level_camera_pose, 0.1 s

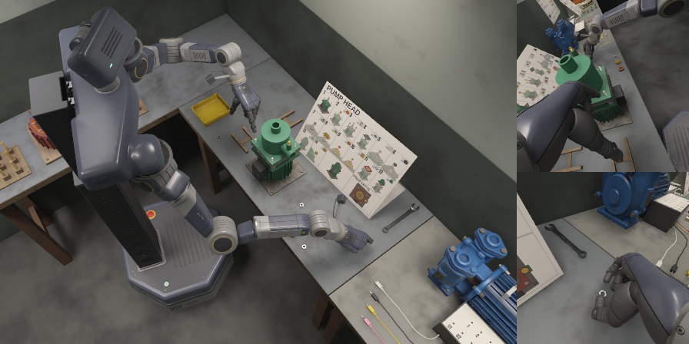R 298 1444 611, 22 90 38, 87 0 -49, 13, tips 17 27 107, 17 66 108, 7 44 75, -10 40 66, -21 39 59. L -94 1254 973, -14 97 -18, -71 2 71, 72, tips 15 12 123, 16 -105 124, 6 -44 77, -10 -40 66, -21 -39 60. Base. Camera 1466, -3 86 52, 100 3 0
R574861403522590538587500451013t500500500i500500500m500500500r500500500l500500500 L477814493486597482429502571072t500500500i500500500m500500500r500500500l500500500 B500500500

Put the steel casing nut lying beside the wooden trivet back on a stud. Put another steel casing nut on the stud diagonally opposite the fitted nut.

L476814493486597482429502570068t500496501i499506500m500500497
